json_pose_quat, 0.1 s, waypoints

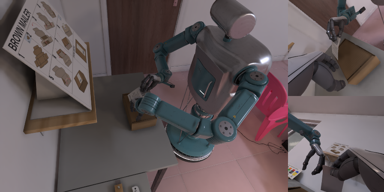R 521 17 163, 74 58 -34, 41 1 91, 0, tips 15 40 124, 22 50 125, 4 53 125. L 599 142 139, 15 0 -99, -2 100 0, 40, tips 15 -19 124, 21 -74 125, 4 -75 125. Base. Camera 764 619 822, -26 -63 -73, -95 29 9
{"right": {"position": [0.521, 0.017, 0.163], "rotation": [0.187, 0.448, 0.685, 0.543], "gripper": 0.000, "thumb": [0.015, 0.040, 0.124], "index": [0.022, 0.050, 0.125], "middle": [0.004, 0.053, 0.125]}, "left": {"position": [0.599, 0.142, 0.139], "rotation": [0.074, -0.008, 0.997, 0.001], "gripper": 0.040, "thumb": [0.015, -0.019, 0.124], "index": [0.021, -0.074, 0.125], "middle": [0.004, -0.075, 0.125]}, "base": [0.000, 0.000, 0.000]}

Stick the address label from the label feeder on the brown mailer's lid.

{"right": {"position": [0.514, -0.001, 0.173], "rotation": [0.187, 0.449, 0.685, 0.542], "thumb": [0.016, 0.051, 0.119], "index": [0.020, 0.043, 0.122], "middle": [0.004, 0.049, 0.123]}, "left": {"gripper": 0.041, "thumb": [0.016, -0.018, 0.124], "middle": [0.004, -0.074, 0.125]}}
